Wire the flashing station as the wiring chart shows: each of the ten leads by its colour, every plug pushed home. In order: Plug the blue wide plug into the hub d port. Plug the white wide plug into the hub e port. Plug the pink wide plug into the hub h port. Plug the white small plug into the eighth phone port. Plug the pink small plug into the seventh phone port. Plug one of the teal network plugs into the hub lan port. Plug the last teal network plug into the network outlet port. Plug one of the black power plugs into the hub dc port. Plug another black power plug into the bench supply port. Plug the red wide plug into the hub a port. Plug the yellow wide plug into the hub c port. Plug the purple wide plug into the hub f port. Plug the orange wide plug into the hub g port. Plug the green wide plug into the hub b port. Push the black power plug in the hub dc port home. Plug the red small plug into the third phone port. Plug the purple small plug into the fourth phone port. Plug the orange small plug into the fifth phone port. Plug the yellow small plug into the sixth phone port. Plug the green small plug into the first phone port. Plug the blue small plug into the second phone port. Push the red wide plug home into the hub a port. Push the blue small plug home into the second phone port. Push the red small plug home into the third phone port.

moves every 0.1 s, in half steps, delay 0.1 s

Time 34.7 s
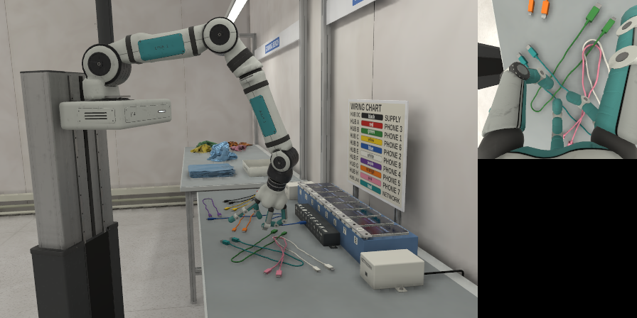C509 R518606574477591534550542424030t500477632i613464629m514519633r486519633l389464631e489458556

R479498472496570496500
R479498474496570498500
R480498476494568499500
R482498476494564499500
R479504474496558500500
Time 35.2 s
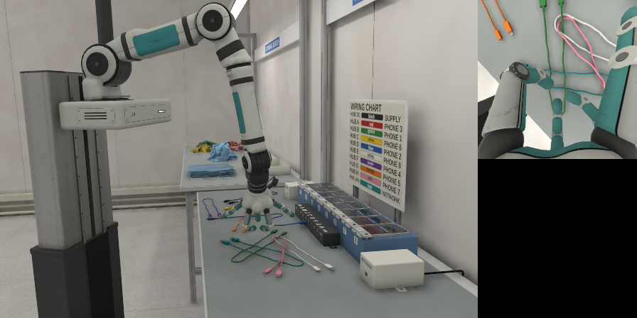C509 R513606567503593536492537407030t500477632i613464629m514519633r486519633l389464631e486450548

R475512466496554500500
R472520463496550500500
R472526461496542502500
R474528462498534502500
R484518475498520500500
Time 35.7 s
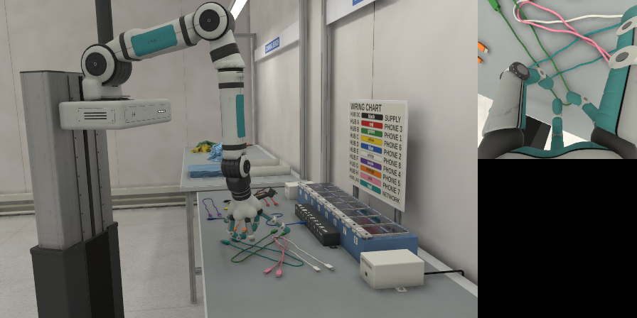C509 R507612556518594528447533422030t500477632i613464629m514519633r486519633l389464631e485452541

hold
hold
R498498500
R498500500
R503514506502500498500
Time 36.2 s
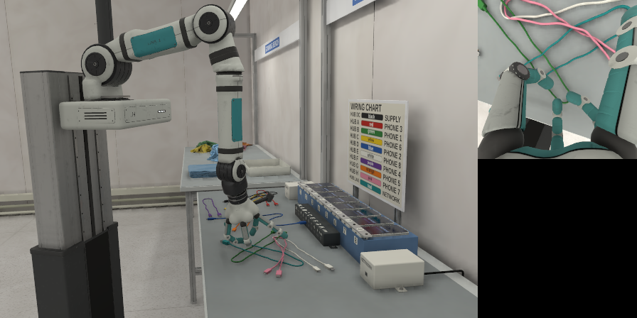C509 R506613555519595526445532423030t500477632i613464629m514519633r486519633l389464631e485452540

R510528515504500498500
R514536519504500498500
R514538519504500498500
R509534511
R502526504
